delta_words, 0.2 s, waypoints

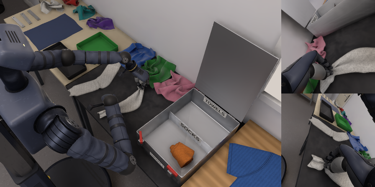R -202 1226 840, 0 100 0, -29 0 96, 0, tips 15 40 125, 21 52 126, 4 51 126, -12 47 121, -28 49 109. L -8 1226 997, 0 100 0, -94 0 35, 0, tips 16 -37 126, 23 -51 126, 5 -51 126, -13 -47 122, -28 -49 109. Base. Camera 2062, -1 79 61, 100 1 0

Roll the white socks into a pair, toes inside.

R left 1 up 15 tipaway 0t504534483i498480491m501491495r500500500l500500500 L up 16 tipaway 0t503463482i496520491m500510495r500499500l500500500 B500500500
